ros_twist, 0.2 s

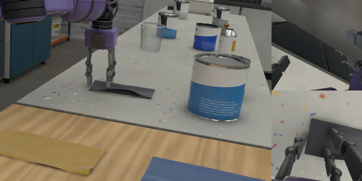R 650 -317 28, 3 -2 -100, 77 -63 4, 50. L 488 23 212, 0 0 -100, 0 100 0, 128. Camera -6 -1457 412, 55 78 -30, 83 -54 11

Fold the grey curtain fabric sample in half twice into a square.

right_twist: {linear: {x: 0.004, y: 0.003, z: -0.012}, angular: {x: 0.00, y: 0.00, z: 0.00}}
right_gripper: {position: 0.050}
left_twist: {linear: {x: 0.000, y: 0.000, z: 0.000}, angular: {x: 0.00, y: 0.00, z: 0.00}}
left_gripper: {position: 0.128}
